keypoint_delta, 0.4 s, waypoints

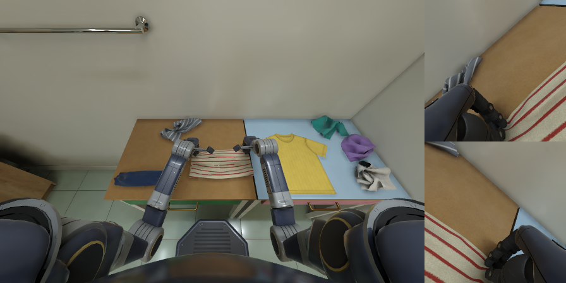R 181 652 402, 0 100 0, -5 0 100, 0, tips 15 39 125, 24 52 126, 6 50 124, -10 41 57, -21 41 52. L -89 652 393, 0 100 1, -5 1 -100, 0, tips 14 -36 125, 24 -47 125, 7 -50 126, -10 -41 57, -22 -40 52. Base. Head 0 54. Camera 1448, 0 81 58, 100 0 0

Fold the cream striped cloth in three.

R500500498500501501500500501t501512496i499494498m500497499r499502499l500501499 L499500498500500500500500500t502487496i499504499m499506497r499498499l500499499 B500500500 E499500
